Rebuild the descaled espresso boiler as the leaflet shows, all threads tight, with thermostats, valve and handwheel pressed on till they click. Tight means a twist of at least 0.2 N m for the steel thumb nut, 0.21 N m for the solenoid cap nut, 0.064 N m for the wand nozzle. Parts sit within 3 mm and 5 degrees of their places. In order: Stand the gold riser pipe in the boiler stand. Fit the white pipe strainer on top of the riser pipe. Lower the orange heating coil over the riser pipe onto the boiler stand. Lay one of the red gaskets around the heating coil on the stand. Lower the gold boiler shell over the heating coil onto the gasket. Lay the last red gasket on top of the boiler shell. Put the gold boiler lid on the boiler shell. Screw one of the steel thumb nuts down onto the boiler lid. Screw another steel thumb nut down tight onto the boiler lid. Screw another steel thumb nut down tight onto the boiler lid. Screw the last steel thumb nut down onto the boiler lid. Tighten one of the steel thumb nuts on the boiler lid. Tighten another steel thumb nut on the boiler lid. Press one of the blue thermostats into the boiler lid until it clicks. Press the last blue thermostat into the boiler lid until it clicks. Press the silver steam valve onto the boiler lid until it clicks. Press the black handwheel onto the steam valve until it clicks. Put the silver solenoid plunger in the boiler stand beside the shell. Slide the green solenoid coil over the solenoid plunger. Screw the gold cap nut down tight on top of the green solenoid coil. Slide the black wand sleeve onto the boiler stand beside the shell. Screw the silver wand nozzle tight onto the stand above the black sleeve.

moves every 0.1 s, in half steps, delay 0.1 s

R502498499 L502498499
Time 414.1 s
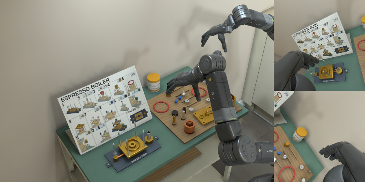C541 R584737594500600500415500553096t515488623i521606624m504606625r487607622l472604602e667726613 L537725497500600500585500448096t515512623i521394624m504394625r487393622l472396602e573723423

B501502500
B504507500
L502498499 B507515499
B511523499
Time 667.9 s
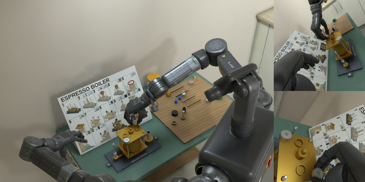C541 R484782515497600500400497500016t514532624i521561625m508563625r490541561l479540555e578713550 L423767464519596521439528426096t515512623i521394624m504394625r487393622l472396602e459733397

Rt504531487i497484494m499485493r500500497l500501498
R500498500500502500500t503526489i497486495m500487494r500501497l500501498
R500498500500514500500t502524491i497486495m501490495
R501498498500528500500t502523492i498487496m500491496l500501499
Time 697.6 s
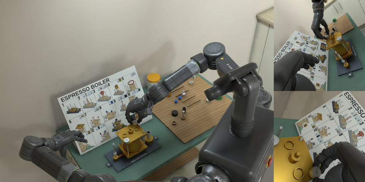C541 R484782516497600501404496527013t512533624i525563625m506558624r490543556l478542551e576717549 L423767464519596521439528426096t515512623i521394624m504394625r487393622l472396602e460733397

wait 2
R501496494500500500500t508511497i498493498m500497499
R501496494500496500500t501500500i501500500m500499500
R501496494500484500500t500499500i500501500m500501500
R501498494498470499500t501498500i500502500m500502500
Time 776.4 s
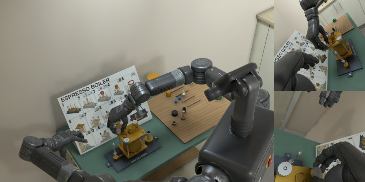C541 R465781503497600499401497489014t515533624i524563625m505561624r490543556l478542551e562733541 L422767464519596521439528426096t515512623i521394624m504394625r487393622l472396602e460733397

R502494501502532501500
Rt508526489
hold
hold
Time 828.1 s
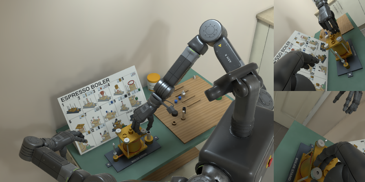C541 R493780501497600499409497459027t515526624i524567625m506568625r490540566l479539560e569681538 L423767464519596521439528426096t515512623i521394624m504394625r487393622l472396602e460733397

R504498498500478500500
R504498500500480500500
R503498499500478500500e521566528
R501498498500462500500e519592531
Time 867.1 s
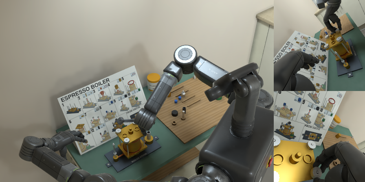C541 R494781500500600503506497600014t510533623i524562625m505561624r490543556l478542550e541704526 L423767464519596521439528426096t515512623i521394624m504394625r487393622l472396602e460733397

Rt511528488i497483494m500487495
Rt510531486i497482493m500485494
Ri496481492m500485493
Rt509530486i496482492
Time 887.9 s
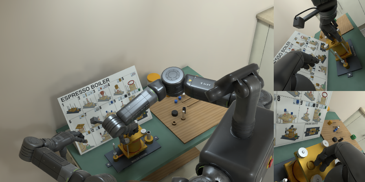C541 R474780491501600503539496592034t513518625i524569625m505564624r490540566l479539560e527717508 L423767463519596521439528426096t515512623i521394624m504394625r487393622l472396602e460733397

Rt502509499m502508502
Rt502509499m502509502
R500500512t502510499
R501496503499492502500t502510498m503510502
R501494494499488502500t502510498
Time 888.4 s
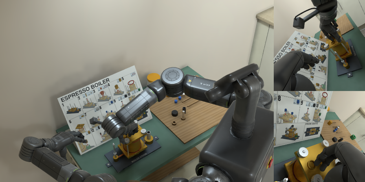C541 R474780491502600504538496592032t515521625i524569625m505566625r490540566l479539560e527717508 L423767463519596521439528426096t515512623i521394624m504394625r487393622l472396602e460733397

R500494496t501509498m504509502
R502494501500494500500t500507498m503507501
Rm502505501
R504496505t499504499m501504500
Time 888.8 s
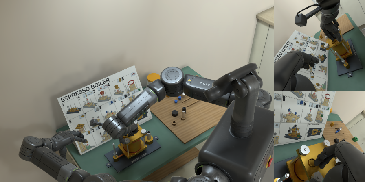C541 R473780490501600503534496594029t517527624i524569625m508571626r490540566l479539560e527717508 L422767464519596521439528426096t515512623i521394624m504394625r487393622l472396602e460733397

Rm500503500
Rt498503500m500502500
Rt497502500
Rt498501500i500499500m498499500
Rt498499500m498497500
R505498503500490500500t498499500e503514506
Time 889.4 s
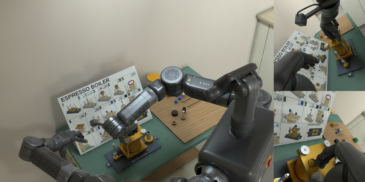C541 R473780490501600503533496594029t516526624i524569625m507571626r490540566l479539560e527717508 L422767464519596521439528426096t515512623i521394624m504394625r487393622l472396602e460733397

R504498500500476500500e511514518
R506500497500448500500t497501500
R508504493499414502500t497501500
R510504494500388500500e545466567
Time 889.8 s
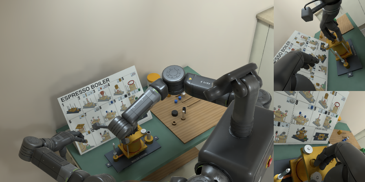C541 R474780489500600504509496600029t517524625i524568625m506569626r490540566l479539560e529718512 L422768464519596521439528426096t515512623i521394624m504394625r487393622l472396602e460733397

R512504495500378500500t497502500e558466577
R510502494500402500500e548474557
R506502497500448500500t500501500
R502500497
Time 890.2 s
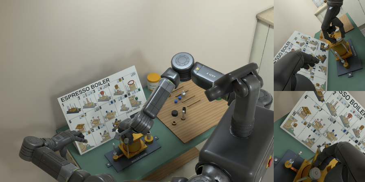C541 R475781488498600503440496580028t513526625i524568625m506568625r490540566l479539560e539712525 L423767464519596521439528426096t515512623i521394624m504394625r487393622l472396602e460733397

Rt502500500
hold
Rt501504500i500497500m500498500
Rt500506500i500495500m500495500
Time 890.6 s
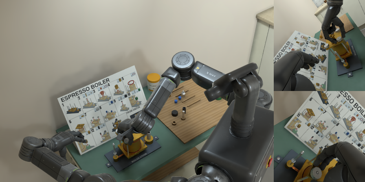C541 R475781488498600503438496579027t515526625i524568625m506568625r490540566l479539560e540711526 L422767464519596521439528426096t515512623i521394624m504394625r487393622l472396602e460733397

Ri500495500
R500498500499502502500t500505500i500495500m500495500
R500498500499504502500t501508498i499496499m500497499
R503498499500508500500t503526490i498488496m500490495r500500498l500500498
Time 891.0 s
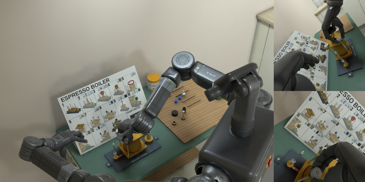C541 R475781488498600503439496579019t514530625i524564626m506562625r490540566l479539560e540712526 L422767464519596521439528426096t515512623i521394624m504394625r487393622l472396602e460733397

R503500499500516500500t506540480i497481492m499483491r500500497
R500498500500540500500t506537482m499484492r500500497l501500497
R500498500500558500500i497481492m499484492r500500497
R502498501500544500500t508534484i496482493r500500497l501500497
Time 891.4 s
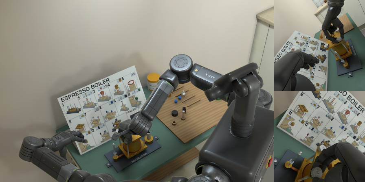C541 R475781488498600503456497590014t511533624i525562625m505562624r490540563l479539557e537713523 L423767464519596521439528426096t515512623i521394624m504394625r487393622l472396602e460733397

R502496501500518500500t510532485i496484494m500485493r500500497
Rt512530487i497486495r500500497l500500498
Rt513528488m501486494r500500497l500500498
Rt513527490i498487496m500487495l500500498
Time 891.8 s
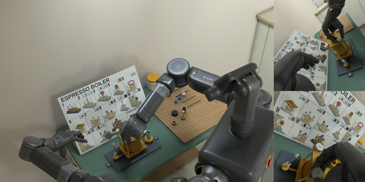C541 R475781488499600503468497595014t509533624i524561625m505562625r490540560l479539554e534715520 L422767464519596521439528426096t515512623i521394624m504394625r487393622l472396602e460733397

Rt512525490i497488496m500487495r500501498l500501498
Rt512524491m499488495
Rt512522492i497489496m500489495l500501499
R502496504t513521492i497490496r499501499l500501499
Rt513521493i497490497
Rr500501499l500501499
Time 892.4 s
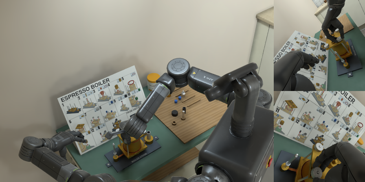C541 R475781488499600503468497595015t511532624i524562625m506562625r490541557l479541552e534715520 L422767464519596521439528426096t515512623i521394624m504394625r487393622l472396602e460733397

Rt513526490i497488496m499488495r500502499
hold
R502498501500510500500t513526490i498489496m499489495e491496488
R502496501500526500500t514525490
R502496501500530500500
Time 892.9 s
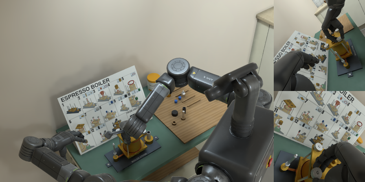C541 R475781488499600503472497596015t511532624i524561625m506562625r490543556l478542551e534715519 L423767464519596521439528426096t515512623i521394624m504394625r487393622l472396602e460733397

hold
Rt515526490i497488496
hold
Rm500492497
R500496500502506501500
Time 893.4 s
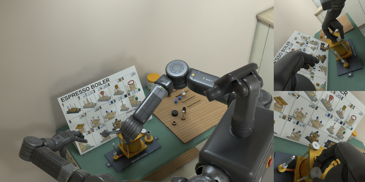C541 R475781488500600503482497598014t511532624i524562625m505560624r490543556l478542551e532716517 L423767464519596521439528426096t515512623i521394624m504394625r487393622l472396602e460733397

R498496499502518501500
R497498501500530500500t515524491e487498479
R499498502499524502500
R500496500499512502500m500493497
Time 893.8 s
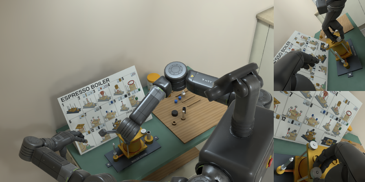C541 R475781488500600503494497600014t509533624i524562625m505560624r490543556l478542551e531716515 L423767464519596521439528426096t515512623i521394624m504394625r487393622l472396602e460733397

Rt516523492
Rt516522492
hold
R500496500500510500500
R500498500500526500500e487492479
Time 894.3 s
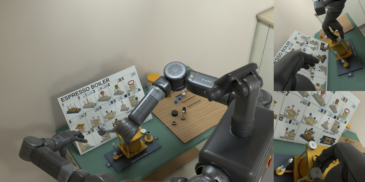C541 R475781488500600503496497600014t509533624i524562625m505560624r490543556l478542551e530715514 L423767464519596521439528426096t515512623i521394624m504394625r487393622l472396602e460733397

R500498500500530500500e484484472
R500496500
hold
hold
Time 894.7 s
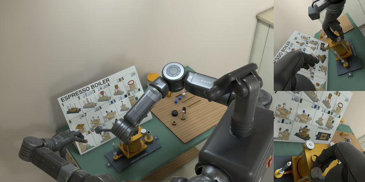C541 R475781488501600504511496599015t514532624i524562625m505562625r490543556l478542551e528713511 L422767463519596521439528426096t515512623i521394624m504394625r487393622l472396602e460733397

Rt510524491i497487495m500490496
Rt508519494i498490497m500492497
R503498502500496500500t503506498i499496499m500497499
R503498502500492500500t500499500i500501500m500501500
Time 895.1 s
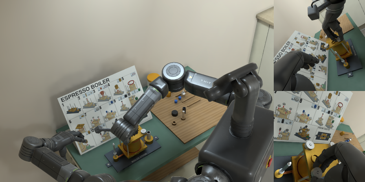C541 R475781488501600503511497599015t516532624i524562625m505562625r490543556l478542551e528713511 L422767464519596521439528426096t515512623i521394624m504394625r487393622l472396602e460733397

Rt500499500i500501500m500502500
R502498501500498500500t500499500i500502500m500502500
R503498499t501499500i500503500m500503500
R503498499t501495500i499506500m500506500r500499501l500499501
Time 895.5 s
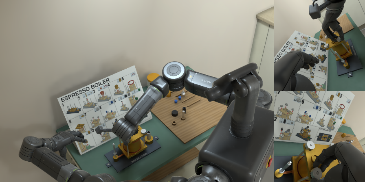C541 R475781488501600503507497600020t515529625i525564626m505563625r490543556l478542551e529713511 L422767464519596521439528426096t515512623i521394624m504394625r487393622l472396602e460733397

Rt501494500m501505500r500499502
Rt500496500r500498506l501498505
Rm501501500r500499504l501499504
Rl501498504
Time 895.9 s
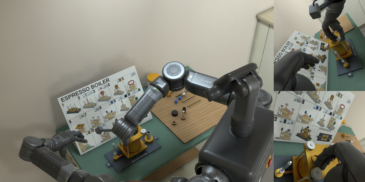C541 R475781488501600503507497600030t516524625i523568625m505569625r490541558l478540553e529713511 L422767464519596521439528426096t515512623i521394624m504394625r487393622l472396602e460733397

Rr500498503l501498503
R503500502t499501500r500498503
Rr500499503l500500502
Rr500500502
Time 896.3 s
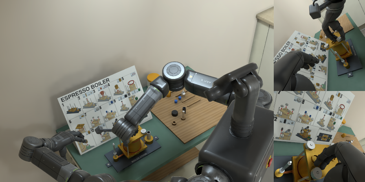C541 R475781488501600503507497600030t515524625i523568625m506569625r490539563l479538557e529713511 L422767464519596521439528426096t515512623i521394624m504394625r487393622l472396602e460733397

Ri501503500
Rr500501501l500501501
Rr500501501
R503490499
R502474501
R505456503499496502500
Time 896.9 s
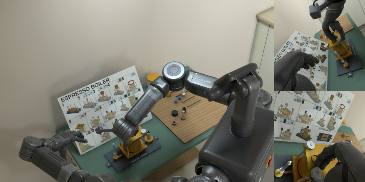C541 R475781488501600503507497600030t515525625i524569625m506569625r490540566l479539559e529713511 L422767464519596521439528426096t515512623i521394624m504394625r487393622l472396602e460733397

R510440506499490502500i499499500e512448511
R524450514500474500500e526434526
R541478525500454500500e547448554
R554502535500438500500i500499500e565472576
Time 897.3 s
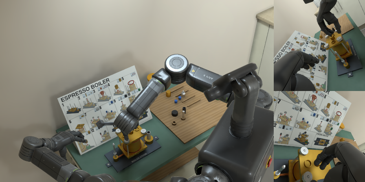C541 R476771489500600503498497600030t515525625i524570625m506569625r490540566l479539559e532704515 L422767464519596521439528426096t515512623i521394624m504394625r487393622l472396602e460733397

R558510540500434500500e575484582
R558510540500432500500e585498585
R557510537500432500500
R546520528500446500500
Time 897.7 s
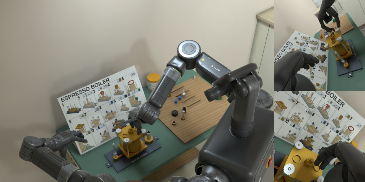C541 R487773497499600503454497589030t515525625i524569625m506569625r490540566l479539559e547700531 L423767464519596521439528426096t515512623i521394624m504394625r487393622l472396602e460733397

R528536516500470500500
R511540504
R503528499
R501514498
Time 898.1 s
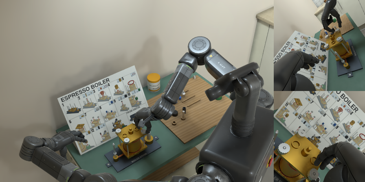C541 R494779501498600503433497574030t515525625i524569625m506569625r490540566l479539559e557703539 L423767464519596521439528426096t515512623i521394624m504394625r487393622l472396602e460733397

R501504498
hold
hold
hold
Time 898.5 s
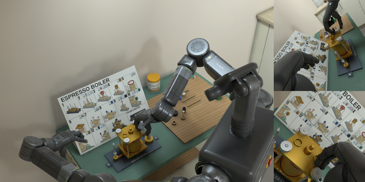C541 R494781501498600503433497574030t515525625i524569625m506569625r490540566l479539559e557705539 L423767464519596521439528426096t515512623i521394624m504394625r487393622l472396602e460733397

hold
hold
hold
R501498498
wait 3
Rt500506500i500495500m500495500
R503498502i500490500m500490500
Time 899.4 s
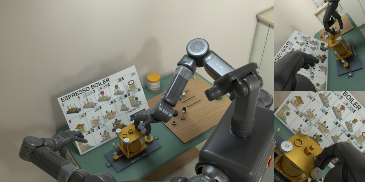C541 R493781500498600503433497574030t515525625i524569625m506569625r490540566l479539559e556705539 L423767464519596521439528426096t515512623i521394624m504394625r487393622l472396602e460733397

R503498502500502500500t500506500i500495500m500495500
R503498502500504500500t500505500i500498500m500495500
R503498499500508500500t501510497i499496498m500497498
R503498499500516500500t503526489i498486495m500489494r500500498l500500498
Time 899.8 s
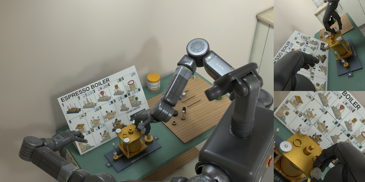C541 R494781501498600503434497575019t515529625i524564626m506563626r490540566l479539559e556705539 L422767464519596521439528426096t515512623i521394624m504394625r487393622l472396602e460733397

R503498499500540500500t504534484i497482493m499485492r500500497l501500497e468504479
R502496501500558500500t503526489i498485495m500488495
R502496501502544501500t505529487i497484494m500486494r500500497l501501497
Rt508533485i496482493m500484493r500500497
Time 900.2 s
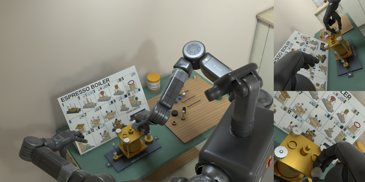C541 R493781500499600503454497589015t512532624i525562625m506562624r490540563l479539557e551706535 L422768464519596521439528426096t515512623i521394624m504394625r487393622l472396602e460733397

Rt510535483m499483491l500500498
Rt511534484r500500497l500500498
Rt511532485i497483493m498484492l500500498
R503496499500510500500t511530487i498485494m497486493r500501497l500501498
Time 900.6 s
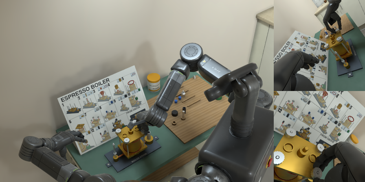C541 R494781500499600503462496592015t511532623i524562625m508562625r490540560l479540554e549707534 L422767464519596521439528426096t515512623i521394624m504394625r487393622l472396602e460733397

R502496501500526500500t510528488i498485495m497486494l500501498
R502496501500528500500t511527489i497486495m498487494
R502496501500516500500r499501499l500501499
Rt512526490i497487495m500488495
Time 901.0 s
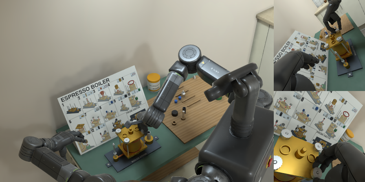C541 R493781500499600503474496596014t510532623i525561625m505562625r491541557l479541552e547708533 L422767464519596521439528426096t515512623i521394624m504394625r487393622l472396602e460733397

Rt513525490m501489495r499501499
Ri497488495r500501499
R503496499500504500500t513524490r500502499
R500496500500518500500t513524491m499489495e488498489
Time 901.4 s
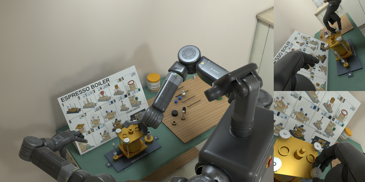C541 R494781500499600504475496597015t511532624i524561625m507562625r490542556l478542551e547709532 L423767464519596521439528426096t515512623i521394624m504394625r487393622l472396602e460733397

R500496500500530500500t513525490
R501496498500524500500t514528488i497486495m499487494
Rt514529488m499487494
R503496499499504502500i497485495
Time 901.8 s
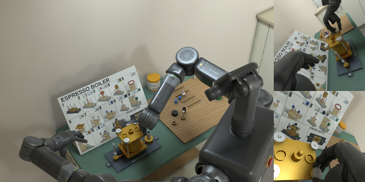C541 R494781500500600504489496599015t511532624i524561625m507562625r490543556l478542551e544709530 L422767464519596521439528426096t515512623i521394624m504394625r487393622l472396602e460733397

hold
hold
R500498500500526500500t515528488e481486480
R500496500500546500500
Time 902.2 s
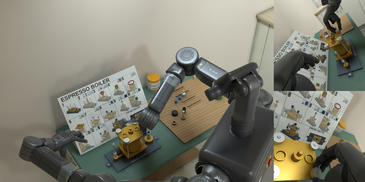C541 R494781500499600503491497600015t511532624i524561625m506561625r490543556l478542551e544709530 L423767464519596521439528426096t515512623i521394624m504394625r487393622l472396602e460733397

R501496498501536498500t516527489i498486495m499488495e480496479
R500496500500516500500
hold
R500496500
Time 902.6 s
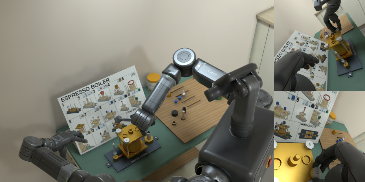C541 R494781500501600503511496599014t511532624i525561625m505561625r490543556l478542551e541708527 L422767464519596521439528426096t515512623i521394624m504394625r487393622l472396602e460733397

Rt516525490m500491496
R497498501500514500500t515524490m500492496
R497498501500538500500t515523491i496487495e486506485
R497496501500542500500t515522492m500493497
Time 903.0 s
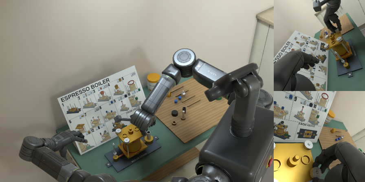C541 R494781500501600503518497598014t511532624i525561625m505560624r490543556l478542551e540708526 L423767464519596521439528426096t515512623i521394624m504394625r487393622l472396602e460733397

R497496501500526500500e489498487
hold
hold
hold
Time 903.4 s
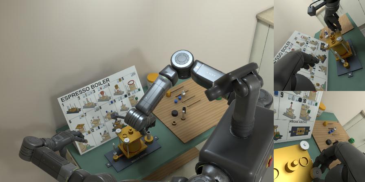C541 R494781500502600503532496595014t510532623i524562625m505560624r490543556l478542551e538708524 L423767464519596521439528426096t515512623i521394624m504394625r487393622l472396602e460733397

Rt509511497i498493497m500496498
R500496500499498502500t500499500i500499500m500499500
R500496500499486502500i500501500m500501500
R500496500500468500500t502498500i500502500m500501500
R502498501500440500500t502498500i500502500m500502500
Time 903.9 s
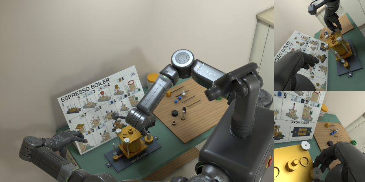C541 R493781500501600503526497596017t508531623i525563625m505562625r490543556l478542551e539708524 L422767464519596521439528426096t515512623i521394624m504394625r487393622l472396602e460733397

R502498501499416502500t501497500i500503500m500503500e537470532
R503498502499402502500t502495500i499505500m501506500r500498503l500499501
R505498503500400500500t504496501i499503500m501506500r500499503l501498505
R503498502500402500500i499502500m501503500r500498506l500499504e566478547
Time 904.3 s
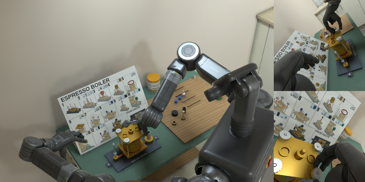C541 R493781500499600503468497595026t510527623i524567625m505567625r490542557l478541552e545703530 L422768464519596521439528426096t515512623i521394624m504394625r487393622l472396602e460733397

R504498500500406500500t503499500r500499503l500499503
R504498500501440503500t502500500i500502500l500500502
Ri500501500r500500502
R501498498500496500500l501500502
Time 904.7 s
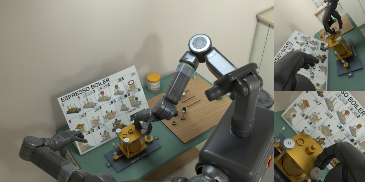C541 R494781501497600503424496565029t514525624i524569625m506568625r490541561l478540556e558699539 L423767464519596521439528426096t515512623i521394624m504394625r487393622l472396602e460733397

R501498498r500500502
Rr500500502l500500502
Rr500500502l500500502
Rr500500502
Rt501502500i500498500m500498500r500499502
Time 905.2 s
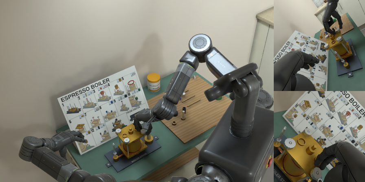C541 R494781501498600503424497565029t514525624i524569625m506568625r490541565l478540559e559700539 L423767464519596521439528426096t515512623i521394624m504394625r487393622l472396602e460733397

R503498499500502500500t501504500i500492500m500496500
Rt500504500i500496500m500496500
R503500499499502502500t500504500i500495500m500496500
R502500501499504502500t500504500i500499500m500496500
